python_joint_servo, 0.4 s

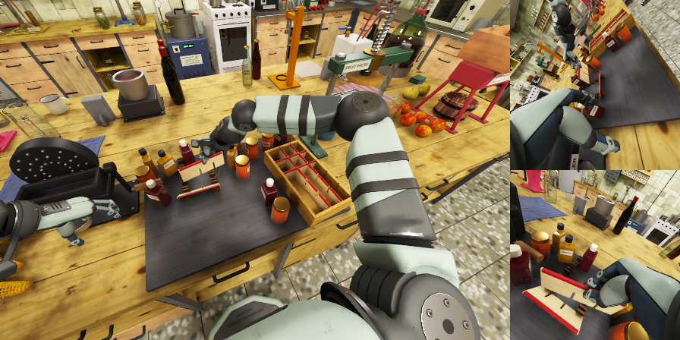R joints 112 26 68 92 43 4 -14, 588 -22 171, -7 42 -91, 100 4 -6, 0, tips 12 32 104, 20 43 106, 5 46 105, -8 36 48. L joints 129 74 69 119 61 -22 -92, 425 250 206, 0 0 -100, -54 84 0, 70, tips 12 2 105, 20 -80 105, 6 -81 105, -8 -34 55. Torso joints 720. Base. Head -21 50. Camera 127 -25 629, 60 -23 -77, -36 -93 0
right.servo_j([1.950, 0.451, 1.190, 1.603, 0.754, 0.075, -0.243])
right.gripper.move(0.000)
right.move_thumb(0.012, 0.032, 0.104)
right.move_index(0.020, 0.043, 0.106)
right.move_middle(0.005, 0.046, 0.105)
right.move_ring(-0.008, 0.036, 0.048)
left.servo_j([2.252, 1.289, 1.207, 2.083, 1.060, -0.391, -1.601])
left.gripper.move(0.070)
left.move_thumb(0.012, 0.002, 0.105)
left.move_index(0.020, -0.080, 0.105)
left.move_middle(0.006, -0.081, 0.105)
left.move_ring(-0.008, -0.034, 0.055)
torso.move(0.720)
base.move(0.000, 0.000, 0.000)
head.move(-0.370, 0.871)

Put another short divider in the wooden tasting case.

right.servo_j([2.084, 0.774, 1.163, 1.851, 0.785, 0.025, -0.333])
right.move_thumb(0.014, 0.040, 0.102)
right.move_index(0.020, 0.041, 0.105)
right.move_middle(0.005, 0.043, 0.104)
left.servo_j([2.253, 1.289, 1.207, 2.081, 1.062, -0.394, -1.602])
left.move_ring(-0.008, -0.034, 0.054)
torso.move(0.719)
head.move(-0.367, 0.871)
